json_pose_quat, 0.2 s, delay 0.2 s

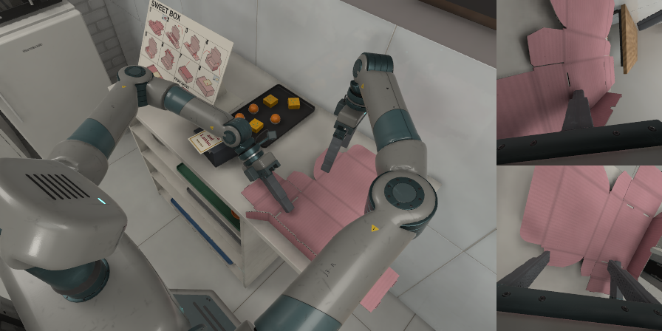R 691 -32 115, -22 -3 -97, -95 -20 22, 128. L 515 -22 17, 0 -83 -56, 0 -56 83, 0. Camera 128 -266 819, 41 43 -80, 72 -69 0
{"right": {"position": [0.691, -0.032, 0.115], "rotation": [0.081, 0.771, -0.627, -0.077], "gripper": 0.128}, "left": {"position": [0.515, -0.022, 0.017], "rotation": [0.468, 0.884, -0.002, 0.001], "gripper": 0.000}}

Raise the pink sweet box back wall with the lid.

{"right": {"position": [0.714, -0.014, 0.088], "rotation": [0.082, 0.772, -0.627, -0.067]}, "left": {"position": [0.514, -0.022, 0.012], "rotation": [0.461, 0.887, -0.002, -0.003]}}
